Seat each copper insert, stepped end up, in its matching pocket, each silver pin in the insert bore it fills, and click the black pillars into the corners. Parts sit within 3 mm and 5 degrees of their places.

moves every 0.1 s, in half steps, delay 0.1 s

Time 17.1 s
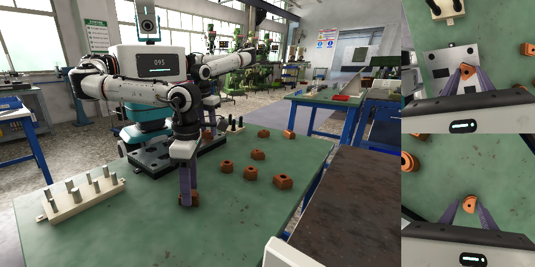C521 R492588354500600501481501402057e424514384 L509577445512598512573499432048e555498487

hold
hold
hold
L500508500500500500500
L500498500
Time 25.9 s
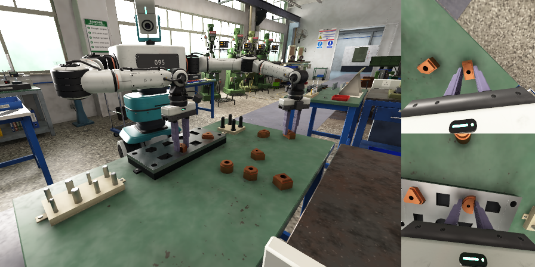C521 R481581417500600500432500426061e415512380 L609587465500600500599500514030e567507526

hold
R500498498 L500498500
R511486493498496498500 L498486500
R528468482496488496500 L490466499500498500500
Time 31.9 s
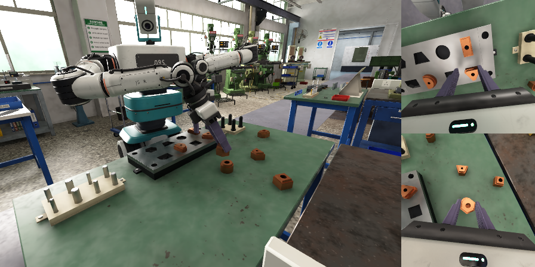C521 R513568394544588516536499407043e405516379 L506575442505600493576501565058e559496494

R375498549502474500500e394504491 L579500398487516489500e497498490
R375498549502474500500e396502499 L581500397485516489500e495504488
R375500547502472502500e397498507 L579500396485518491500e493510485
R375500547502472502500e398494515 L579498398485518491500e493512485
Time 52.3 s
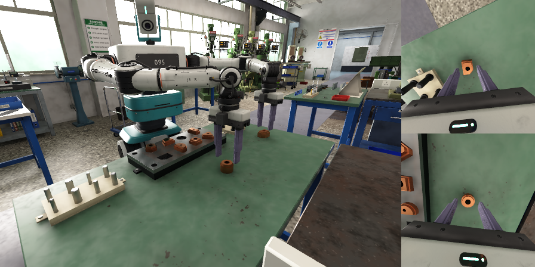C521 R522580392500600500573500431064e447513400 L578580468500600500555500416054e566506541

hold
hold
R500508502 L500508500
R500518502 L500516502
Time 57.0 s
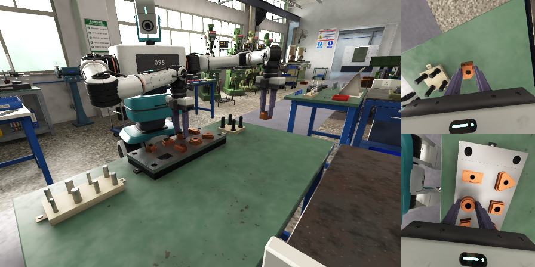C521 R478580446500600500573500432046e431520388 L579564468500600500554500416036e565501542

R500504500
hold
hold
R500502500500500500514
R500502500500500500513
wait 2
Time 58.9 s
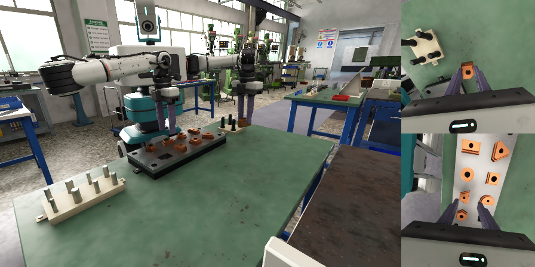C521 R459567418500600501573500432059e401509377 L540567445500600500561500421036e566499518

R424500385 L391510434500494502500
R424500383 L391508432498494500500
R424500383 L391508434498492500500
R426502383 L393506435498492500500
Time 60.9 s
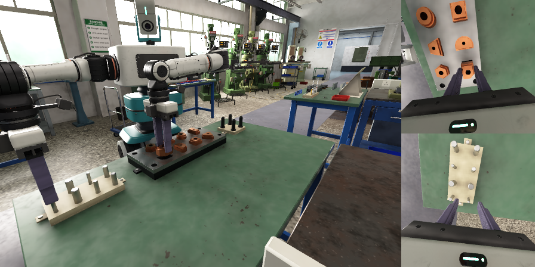C521 R408574341500600500573501432059e351509389 L467575401500600500573500431036e519501455

hold
R500500500500500500472 L500500502
R500504500 L500506502
R502510502 L500512500
R502516500 L500516500
R502518500 L500516500
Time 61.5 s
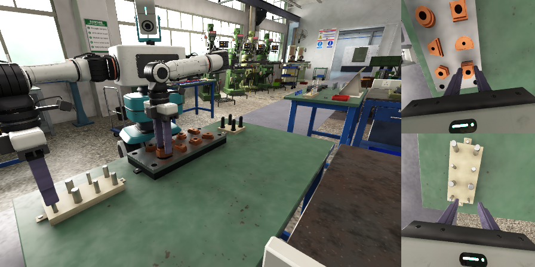C521 R409576341500600501573501432037e351510389 L467577402500600500573500431036e519503455

R502520500498502500500 L500514500
R502522500 L500512500
R500516500 L500508500
R500510500 L500504500
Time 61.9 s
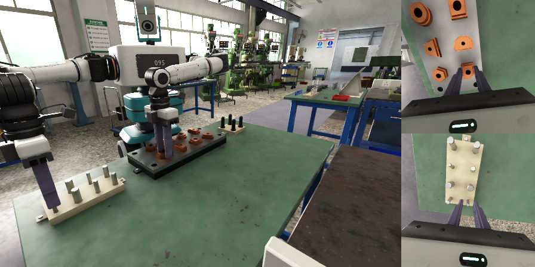C521 R409581341500600500573500431031e351511389 L467581402500600500573500431036e519504455

L500502500
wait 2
L500498500
hold
R500500500
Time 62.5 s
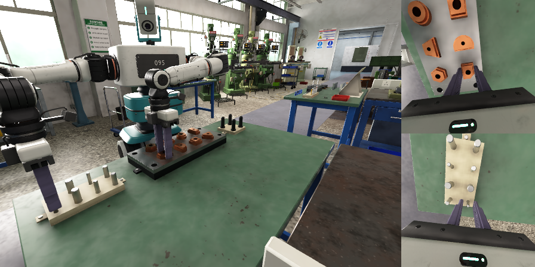C521 R409581341500600500573500431031e351511389 L467581402500600500573500431036e519505455

hold
R500500500500500500469 L500500500500500500514
L500500500500500500512
hold
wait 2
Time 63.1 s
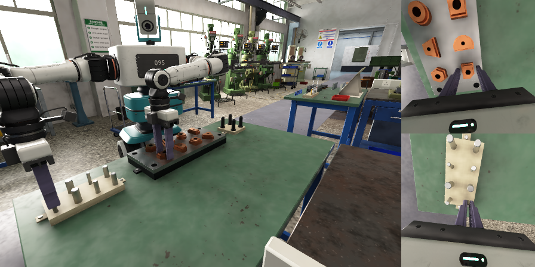C521 R409581341500600500573500431007e351511389 L467581402500600500573500431048e519505455

hold
R500496500 L500494500
R500482500 L500482500
R502460504 L502462504
R509430513 L509438511
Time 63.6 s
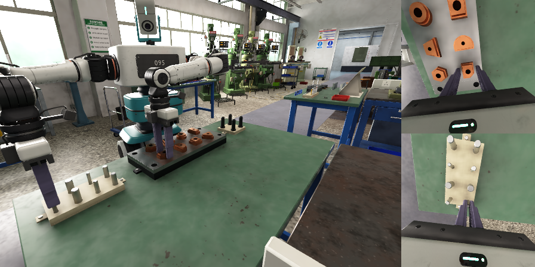C521 R409579341500600500573500431007e351510389 L467578402500600500573500431048e520502455

R526416528 L526434526
R551432555 L549458554
R574460577 L570482576
R585484588 L581494587
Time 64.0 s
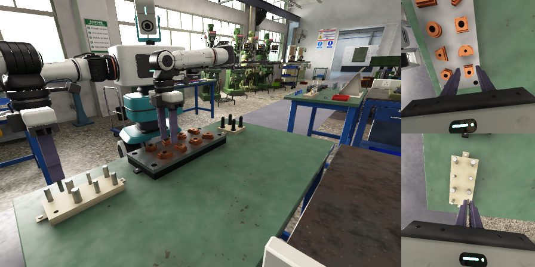C521 R420563353500600499573500431007e354508387 L477567413500600499573500431048e533496464

R588496592e546496476 L584500592
R588502596 L586502594
R588500596 L586502596
R588500596 L586502596
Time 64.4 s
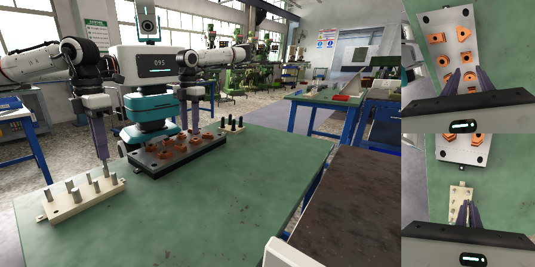C521 R440562374499600499573500431007e366508382 L497567433500600499573499431048e553496484

R588500594 L586502594
R590500594e596496480 L586502594
R590500596 L586502596e539504632
R588500596 L586500596e526502639
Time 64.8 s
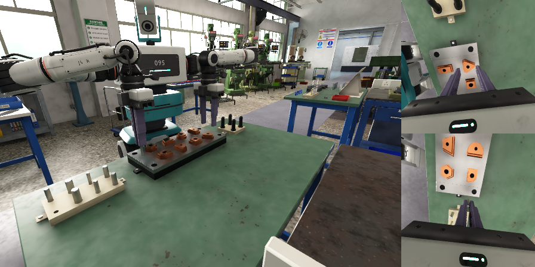C521 R460562395499600499573500431007e389507377 L516567454500600499573500431048e565498512

R586500592502500498500 L586500594
R581502585 L586502594
R568502572 L588502596
R544506548 L586502596
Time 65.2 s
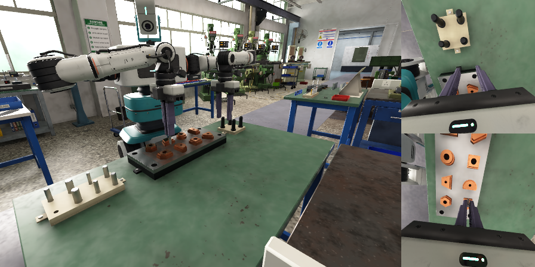C521 R476563411499600500573501431007e412507379 L533567472499600499573500431048e565501544

R520510522 L582500593
R505512506 L579500587
R502510500 L568504572502498498500
R500506500 L544508546
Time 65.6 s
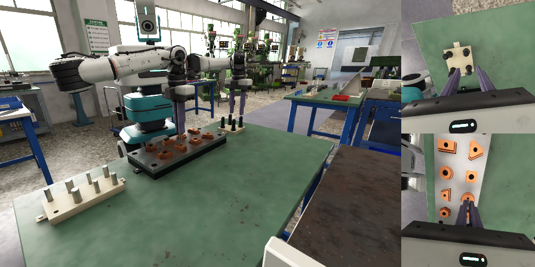C521 R481565416500600500573500431007e415508380 L552567493500600499573500432048e555505568

L522510524
R500502498 L509512509
L504512502
R500500500
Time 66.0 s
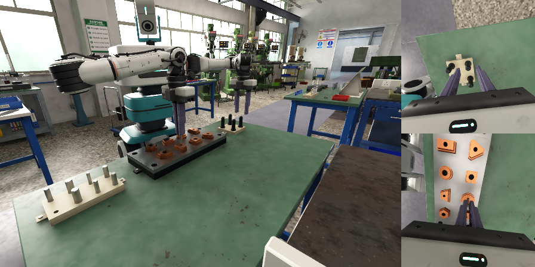C521 R481565416500600500573500431007e415509380 L555569496500600500573500432048e553506571

L500502498
hold
hold
R500506500
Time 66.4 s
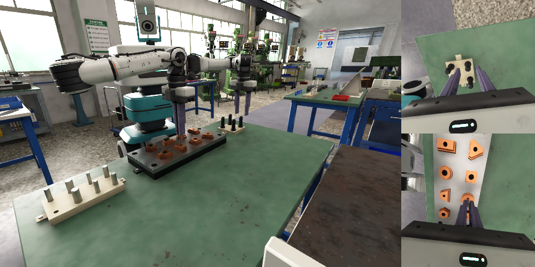C521 R481565416500600500573500431007e415509380 L555570496500600500573500432048e553506571

R500514502
R500518502
R500520500
R500524500
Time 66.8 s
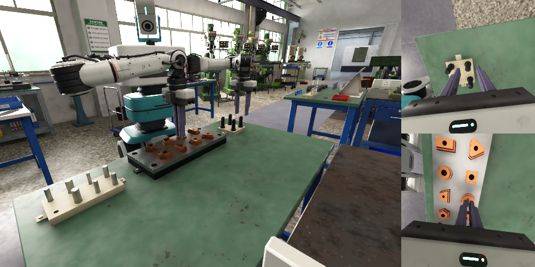C521 R481569416500600500573500431007e415511380 L555570496500600500573500432048e553506571

R500528500
R500528500
R500524500
R500514500
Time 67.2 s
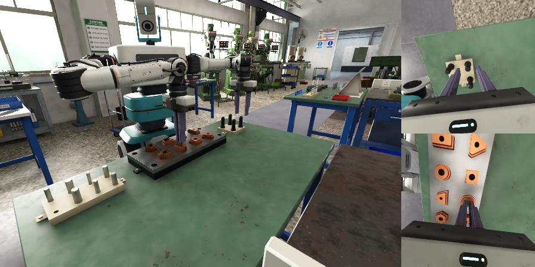C521 R481575416500600500573500431007e415514381 L555570496500600500573500432048e553506571

R500508500
hold
hold
R500502500500498500523 L500502500
hold
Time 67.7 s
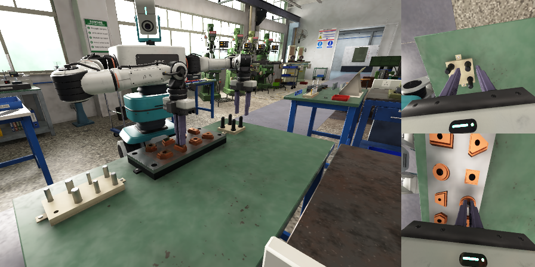C521 R481576416500600500573500432007e415514381 L555570496500600500573500432048e553506571

R500502500500500500500
hold
hold
hold
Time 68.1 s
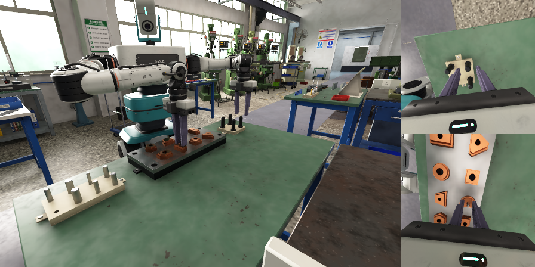C521 R481576416500600500573500432030e415514381 L555570496500600500573500432048e553506571

R498496498
R491486491
R480476478500502500500
R452480448
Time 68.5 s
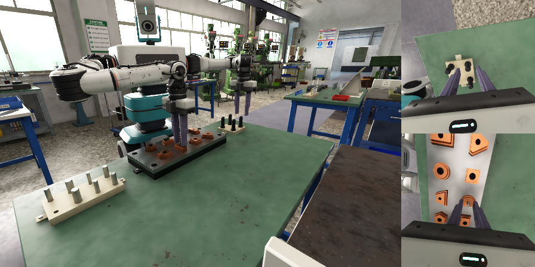C521 R478573414500600500573500431030e412513380 L555570496500600500573500432048e553506571

R427490421500500500500
R410496406
R404500397
R403502395e375490509
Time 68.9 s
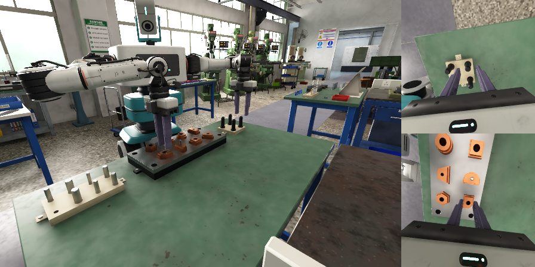C521 R459572394501600500573500431030e386512378 L555570496500600500573500432048e553506571

R403500397e386488518
R408502402e402492524
R417506413e426496524
R443516441e450498518
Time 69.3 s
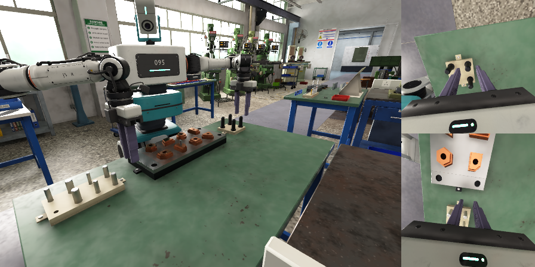C521 R439573373501600501573500431030e364510383 L555570496500600500573500432048e553505571

R471528469
R489534485
R498536496
R500526502
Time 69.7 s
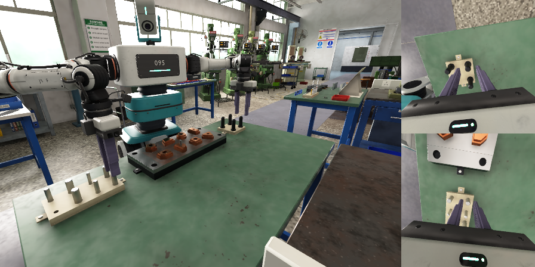C521 R434580369500600500573500431030e361512384 L555570496500600500573500432048e553506571

R502514500
hold
hold
hold
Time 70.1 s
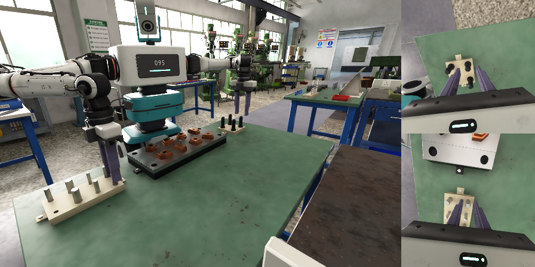C521 R435582369500600500573500431030e361513384 L555570496500600500573500432048e553506571

R500500500500498500470
hold
R500500500500500500500
hold
hold
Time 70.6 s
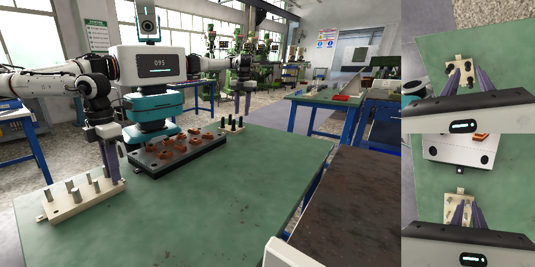C521 R435582369500600500573500432014e361513384 L555570496500600500573500432048e553506571

hold
R500492500
R500480500
R504454504
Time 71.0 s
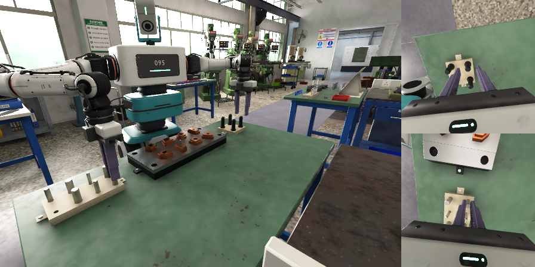C521 R435578369500600500573500432014e361512384 L555570496500600500573500432048e553506571

R513424513500502500500
R531418533
R557440561
R577466581e578484475
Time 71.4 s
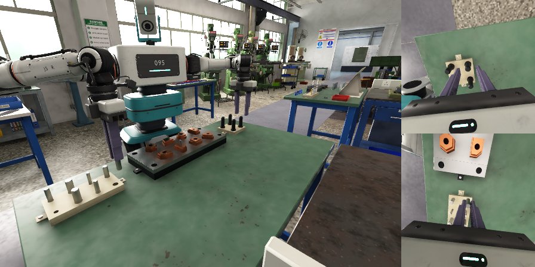C521 R444563379500600500573500431014e368508381 L555570496500600500573500432048e553506571

R587486590500498500500
R588498592
R583502587
R564504570
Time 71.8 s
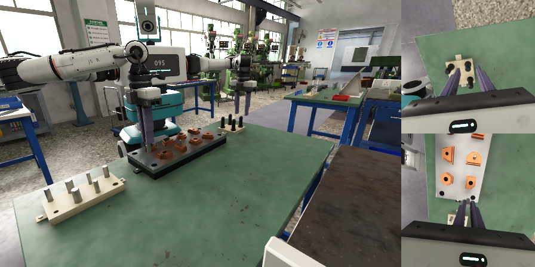C521 R463563398500600499573500432014e390507377 L555570496500600500573500432048e553506571

R541508542
R519510518
R506512505
R500510502
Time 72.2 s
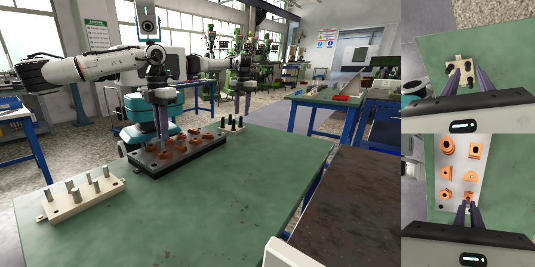C521 R467565402500600500573500432014e397508377 L555570496500600500573500432048e553506571

R500506500
hold
hold
hold
R500506500
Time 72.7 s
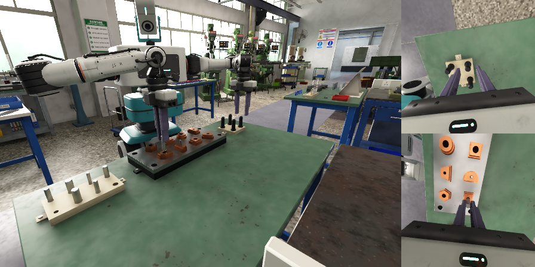C521 R467566402500600500573500432014e397509377 L555570496500600500573500432048e553506571

R500514500
R500518500
R500518500
R500524500
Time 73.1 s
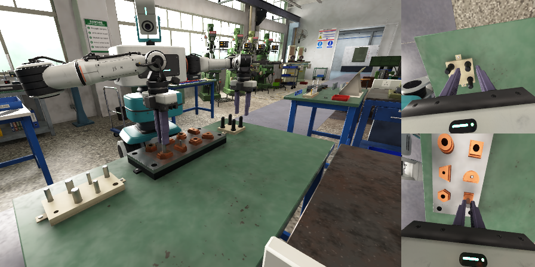C521 R467570402500600500573500432014e396511377 L555570496500600500573500432048e553506571

R500528500e502506502
R500526500
R500522500500500500500
R500516500
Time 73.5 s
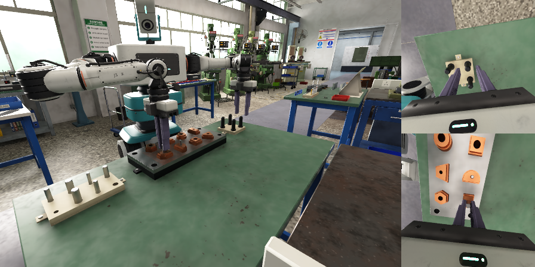C521 R467576402500600500573500432014e396513377 L555570496500600500573500432048e553505571

R500508500
hold
R500500500
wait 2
R500502500500500500516
hold
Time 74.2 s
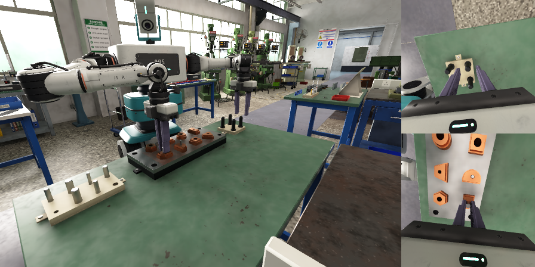C521 R467576402500600500573500432014e396513377 L555570496500600500573500432048e553505571

hold
R500500500
R500490500
R500474500
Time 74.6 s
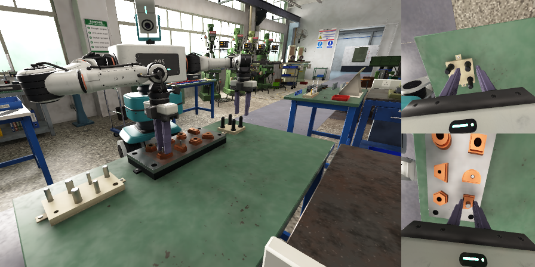C521 R467576402500600500573500432030e396513377 L555570496500600500573500432048e553505571

R498466500
R496468500
R481476488
R454488470
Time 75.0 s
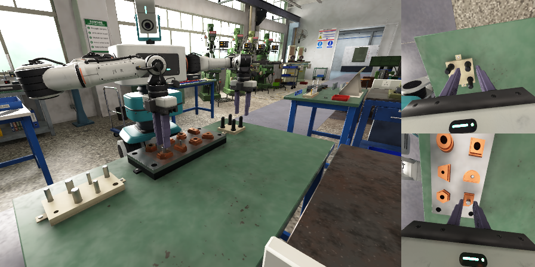C521 R465569401500600500573500432030e394510377 L555570496500600500573500432048e553505571

R422498451
R393502433
R378500421
R375500419
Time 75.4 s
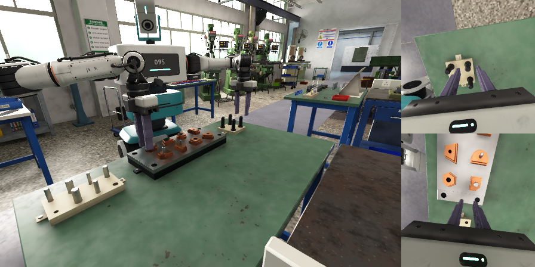C521 R447569389500600500573499432030e368510381 L555570496500600500573500432048e553505571

R378502423
R384504428
R409516442
R445532465
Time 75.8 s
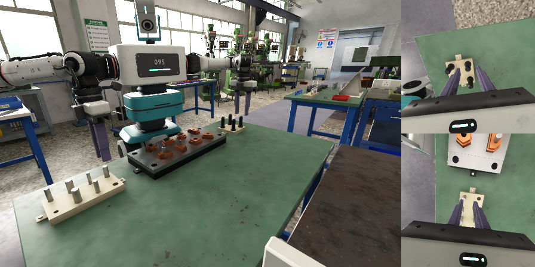C521 R420569373501600500573499432030e346508393 L555570496500600500573500432048e553505571

R475544484
R493548493
R500542500
R502528500
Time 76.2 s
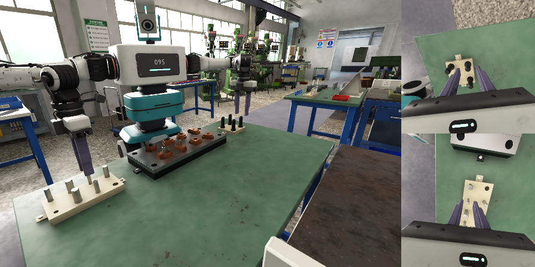C521 R415579370500600500573500432030e344509394 L555570496500600500573500432048e553505571

R502512500
R500504500
hold
hold
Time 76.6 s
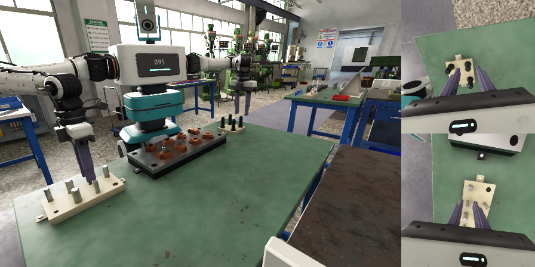C521 R415582370500600500573500432030e344510394 L555570496500600500573500432048e553505571

hold
R500500500500500500470
hold
hold
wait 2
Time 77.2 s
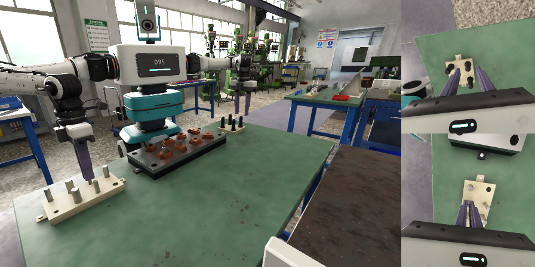C521 R415582370500600500573500432007e344510394 L555570496500600500573500432048e553505571

hold
R500492500
R500480500
R503456506
R511424515
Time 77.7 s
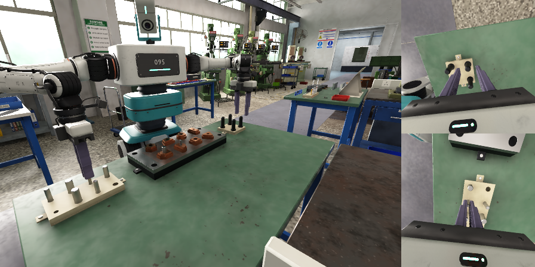C521 R415577370500600500573500432007e344509394 L555570496500600500573500432048e553505571

R529418537
R554440569e539488469
R572466593e560490459
R579486605e578496455
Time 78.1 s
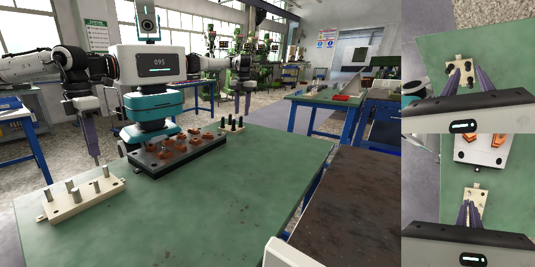C521 R426563384500600499573499432007e352506388 L555570496500600500573500432048e553505571

R583498610e596498452
R585502610
R587502612
R587500612
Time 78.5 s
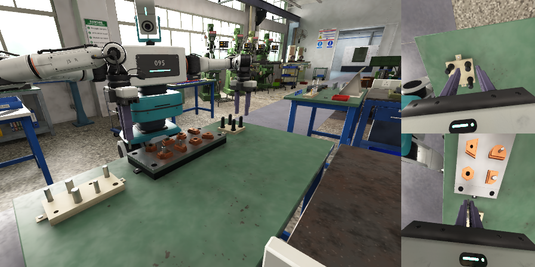C521 R443563405499600499573500432007e378506378 L555570496500600500573500432048e553506571

R583500608
R578502601
R561504580
R538508547
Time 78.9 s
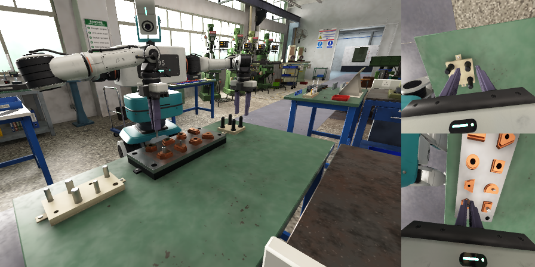C521 R462563429499600499573500432007e408506378 L555570496500600500573500432048e553506571

R518510524
R507512509
R504510500
R502506500
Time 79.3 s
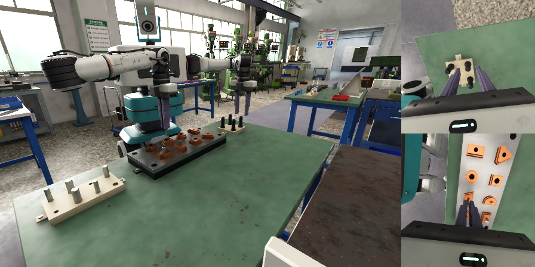C521 R464565432500600500573500432007e411507379 L555570496500600500573500432048e553506571

R500504500
hold
hold
hold
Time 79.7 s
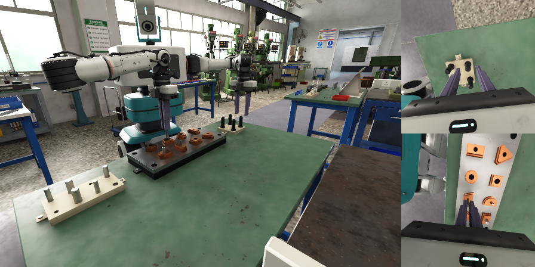C521 R464566432500600500573500432007e411507379 L555570496500600500573500432048e553506571

R500506500
R498514500
R498518500
R500520500
R502524500e496506498
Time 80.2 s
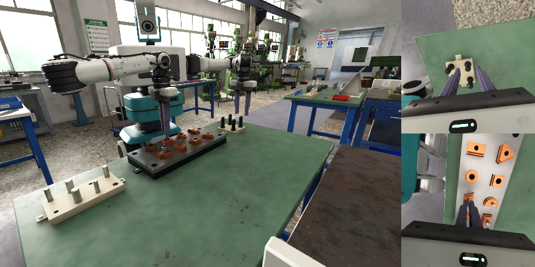C521 R464569432500600500573500432007e411509379 L555570496500600500573500432048e553506571

R500528500
R500526500
R500522500
R500514500
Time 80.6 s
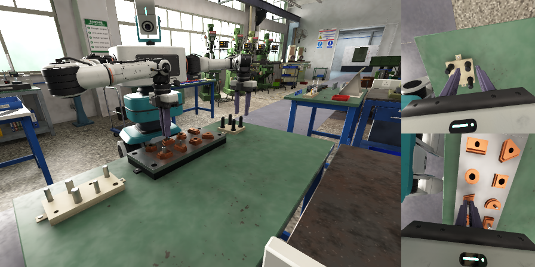C521 R464575432500600500573500432007e411512379 L555570496500600500573500432048e553506571

R500508500
R500504500
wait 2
R500502500500500500523
hold
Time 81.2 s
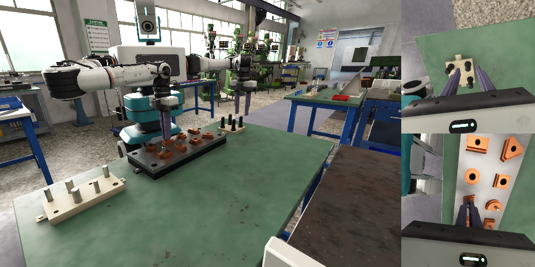C521 R464576432500600500573500432007e411512379 L555570496500600500573500432048e553506571

hold
hold
hold
hold
R496492496
